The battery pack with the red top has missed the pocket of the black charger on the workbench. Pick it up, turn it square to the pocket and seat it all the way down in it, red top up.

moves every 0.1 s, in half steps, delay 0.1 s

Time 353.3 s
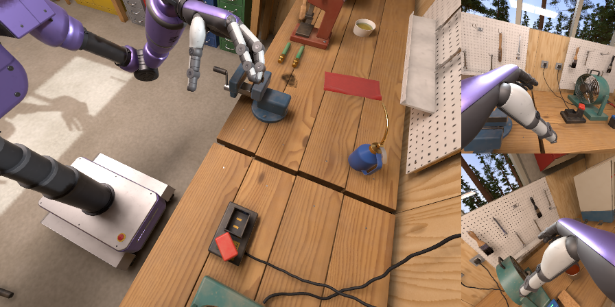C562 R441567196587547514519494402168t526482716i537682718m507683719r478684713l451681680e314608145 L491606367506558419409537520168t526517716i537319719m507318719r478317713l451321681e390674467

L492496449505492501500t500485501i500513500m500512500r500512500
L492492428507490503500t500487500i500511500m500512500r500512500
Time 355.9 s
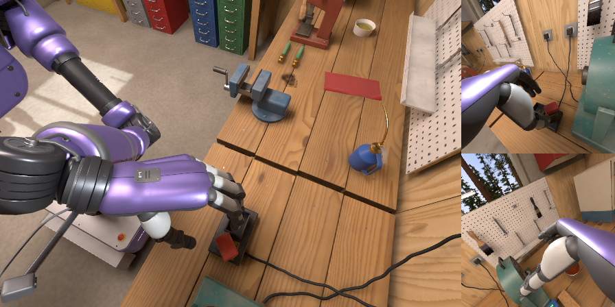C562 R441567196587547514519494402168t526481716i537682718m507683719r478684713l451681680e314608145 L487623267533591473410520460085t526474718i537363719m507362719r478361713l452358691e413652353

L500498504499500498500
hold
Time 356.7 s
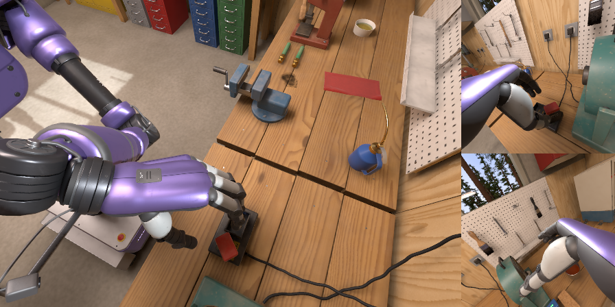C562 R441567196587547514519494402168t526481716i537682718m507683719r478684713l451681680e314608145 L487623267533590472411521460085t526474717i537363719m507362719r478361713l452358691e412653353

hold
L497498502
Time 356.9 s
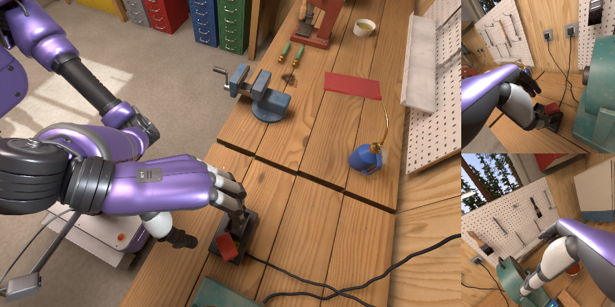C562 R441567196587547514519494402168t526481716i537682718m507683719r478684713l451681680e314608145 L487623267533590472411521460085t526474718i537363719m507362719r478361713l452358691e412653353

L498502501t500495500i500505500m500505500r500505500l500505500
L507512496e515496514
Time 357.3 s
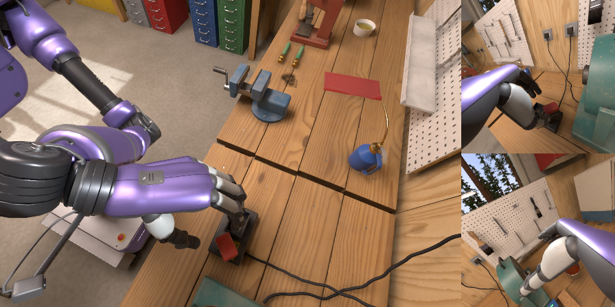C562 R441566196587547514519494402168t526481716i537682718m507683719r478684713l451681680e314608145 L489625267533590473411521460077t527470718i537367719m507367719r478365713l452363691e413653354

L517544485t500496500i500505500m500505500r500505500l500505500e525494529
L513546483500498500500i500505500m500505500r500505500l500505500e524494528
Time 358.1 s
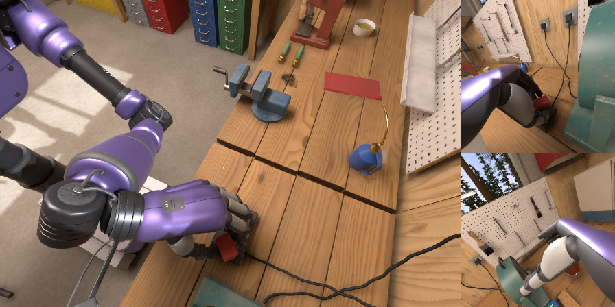C562 R441567196587547514519494402168t526481716i537682718m507683719r478684713l451681680e314608145 L494642261535590475412522457055t526461718i536380719m507379719r478378713l452375691e423650365

Lt500495500i500505500m500505500r500505500l500505500
Lt500495500i500505500m500505500r500505500l500505500
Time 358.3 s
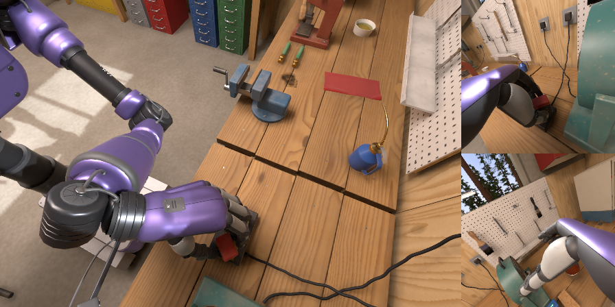C562 R441567196587547514519494402168t526481716i537682718m507683719r478684713l451681680e314608145 L494643261534590474412521458049t526458718i536383719m507383719r478381713l452379691e423650365

Lt500495500i500505500m500505500r500505500l500505500
Lt500495500i500501500m500505500r500505500l500505500
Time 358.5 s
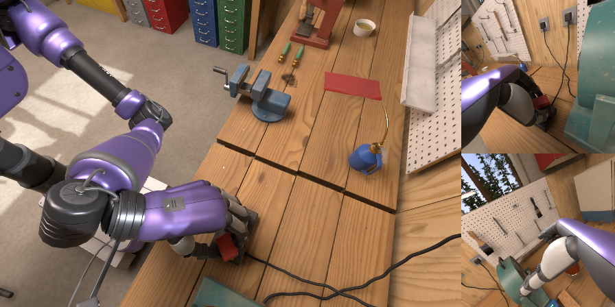C562 R441566196587547514519494402168t526481716i537682718m507683719r478684713l451681680e314608145 L494642261534590474412521458043t526455718i536386719m507386719r478385713l452382691e423650366

Lt500495500i500499500m500505500r500505500l500505500
Lt500499500i500499500m500505500r500505500l500505500
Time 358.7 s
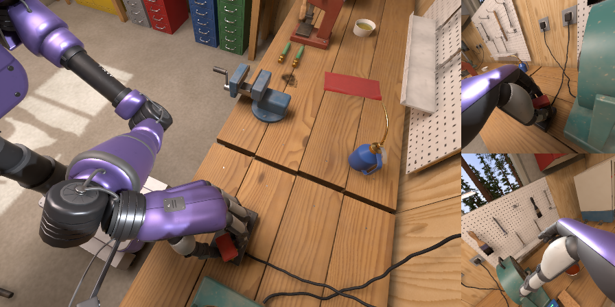C562 R441567196587547514519494402168t526481716i537682718m507683719r478684713l451681680e314608145 L494642261534590474412521458039t526453718i536386720m507389719r478388713l451385691e423650366

Lt500493498i500505499m500501499r500504500
Lt501482495i500511497m500503498
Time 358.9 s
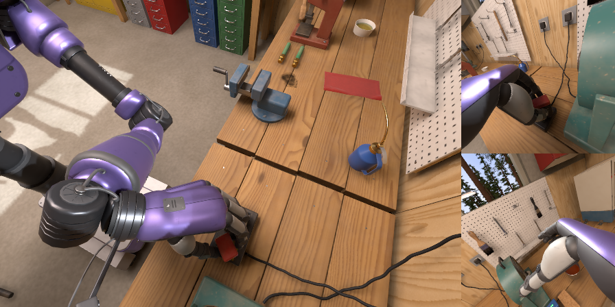C562 R441567196587547514519494402168t526481716i537682718m507683719r478684713l451681680e314608145 L494642261534590474412521458039t527453718i537386720m507390720r478391713l451388691e423650366

Lt502472492i500515496m500505497
Lm500507497
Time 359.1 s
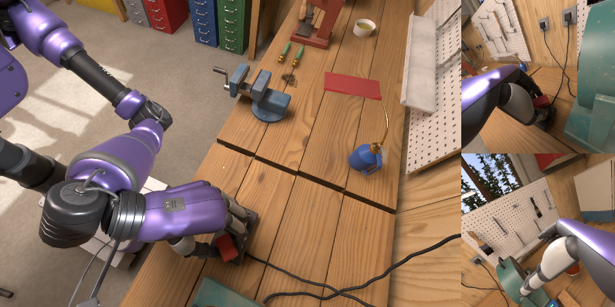C562 R441567196587547514519494402168t526481716i537682718m507683719r478684713l451681680e314608145 L494643260534590474412521458036t526450717i537388719m507389719r478393713l451389691e423650365

Lt502474493i499515496m500508497r500501500l500501500
hold
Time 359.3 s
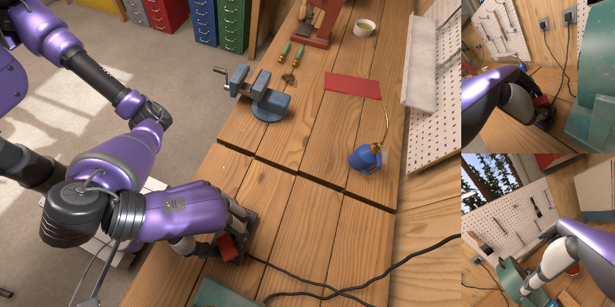C562 R441567196587547514519494402168t526481716i537682718m507683719r478684713l451681680e314608145 L494643261534590474412521458035t526449717i537388719m507389719r478393713l451389691e423650366

Lt503474493
hold
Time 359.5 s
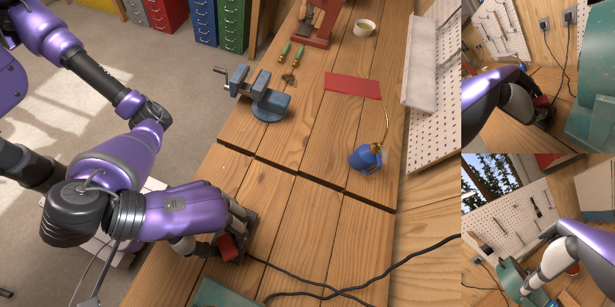C562 R441567196587547514519494402168t526481716i537682718m507683719r478684713l451681680e314608145 L494643261534590474412521458035t526449717i537388719m507389719r478393713l451390691e423650366

hold
L497496499
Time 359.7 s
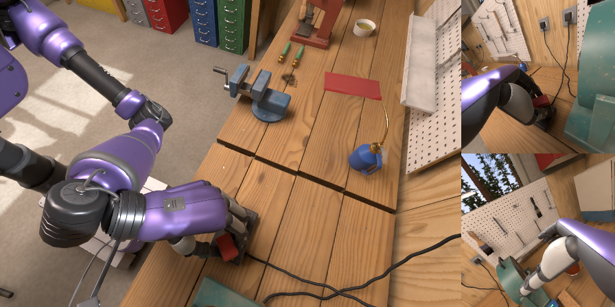C562 R441567196587547514519494402168t526481716i537682718m507683719r478684713l451681680e314608145 L494643261534590474412521458035t526449717i537387719m507389719r478394713l451390691e423650366

L495494499
hold
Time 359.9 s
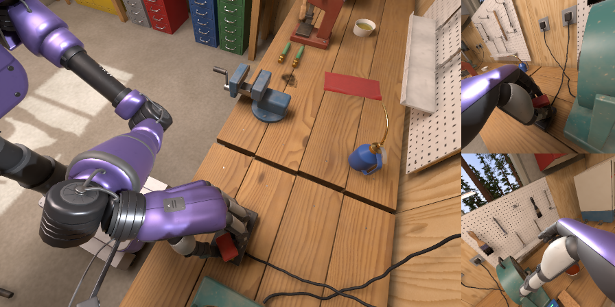C562 R441567196587547514519494402168t526481716i537682718m507683719r478684713l451681680e314608145 L494642260534590474412521458035t526449717i537387719m507389719r478394713l451390691e423650365

hold
hold
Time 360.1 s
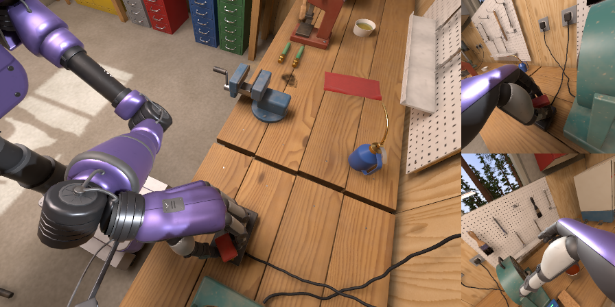C562 R441567196587547514519494402168t526481716i537682718m507683719r478684713l451681680e314608145 L494642260534590474412521458035t526449717i537388719m507389719r478394713l451390691e422650365

L498482501
L498468501
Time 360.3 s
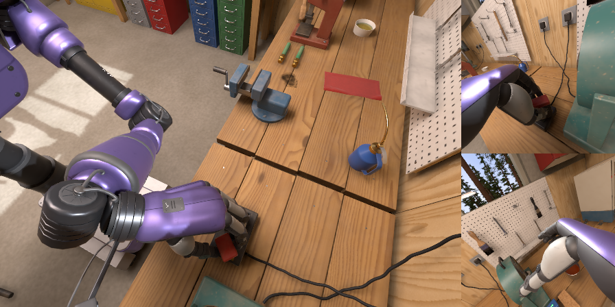C562 R441567196587547514519494402168t526481716i537682718m507683719r478684713l451681680e314608145 L494642260534590474412521458035t526449717i537388719m507389719r478394713l451390691e422650365

L499450503500504500500
L499442505500508500500
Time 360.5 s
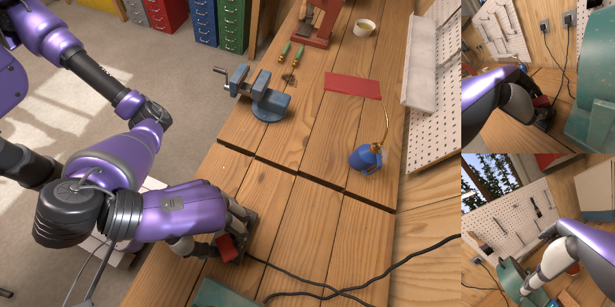C562 R441567196587547514519494402168t526481716i537682718m507683719r478684713l451681680e314608145 L494639260534590474412521458035t526449717i537388719m507389719r478394713l451390691e423649364

L502448511500520500500e524484521
L504460514500530500500e526498547
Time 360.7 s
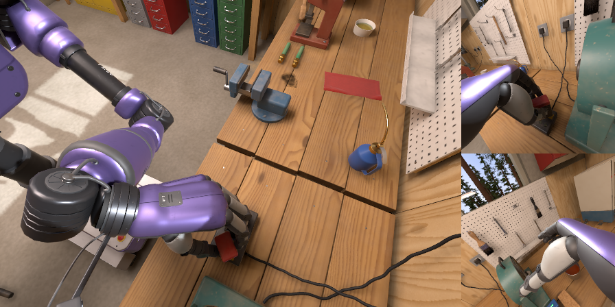C562 R441567196587547514519494402168t526481716i537682718m507683719r478684713l451681680e314608145 L494633260533590472410521462035t526449717i537388719m507389719r478394713l451390691e425646364

L509474518498536501500e523510561
L511482522497538499500e522512571
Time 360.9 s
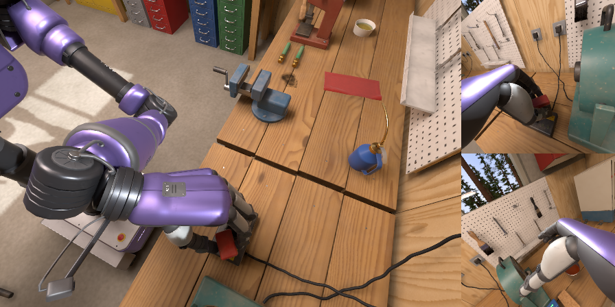C562 R441567196587547514519494402168t526481716i537682718m507683719r478684713l451681680e313608145 L495629262529591469406521474035t526449717i537388719m507389719r478394713l451390691e428645368

L511486526497538499500e538498594
L513488529497536499500e550480610
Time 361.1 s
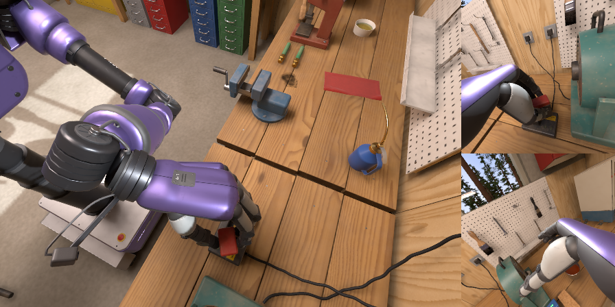C562 R441567196587547514519494402168t526481716i537682718m507683719r478684713l451681680e314608145 L496628263524591465403521489035t526449717i537388719m507389719r478394713l451390691e430646376

L517490536498536501500e538484606
L518494538497536502500e519498594
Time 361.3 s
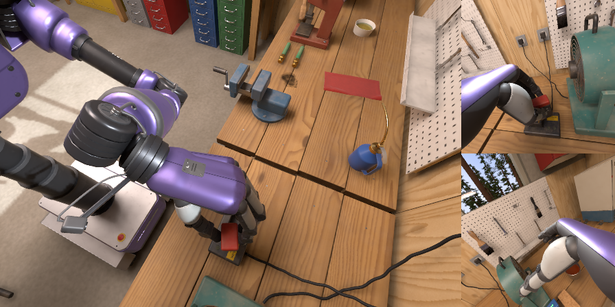C562 R441566196587547514520494402168t526481716i537682718m507683719r478684713l451681680e313608145 L497628266519591463402521502035t526449717i537388719m507389719r478394713l451390691e436644387

L520496541497536502500
L522500545496536500500
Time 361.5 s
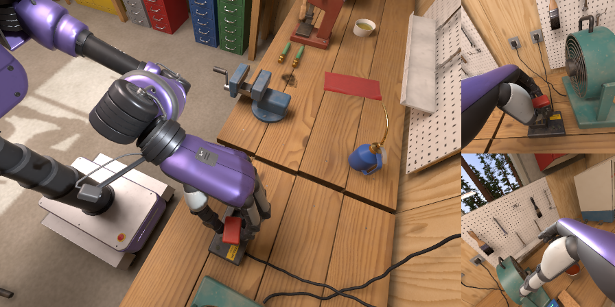C562 R441567196587547514519494402168t526481716i537682718m507683719r478684713l451681680e313608145 L499627270513591460403521516035t526449717i537388719m507389719r478394713l451390691e439643398

L522502540496530500500
L516506535496524500500
